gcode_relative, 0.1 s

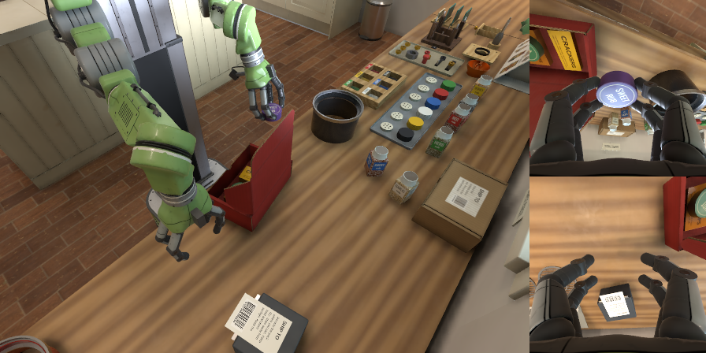R 564 -298 172, 0 0 -100, 1 100 0, 65, tips 18 -40 146, 18 40 146, -18 40 146, -18 -41 147. L 396 112 178, 33 13 -94, -34 94 1, 46, tips 19 30 146, 18 -32 146, -18 -29 146, -18 28 146. Base. Camera 876 -412 727, -44 46 -77, 72 70 0

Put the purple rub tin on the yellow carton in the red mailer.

T1 G91 G1 X0.2 Y0.3 Z-0.1 A0.0 B0.0 C0.0 S65.7
T2 G91 G1 X7.0 Y-20.0 Z-11.5 A-0.1 B-0.1 C-0.9 S30.6
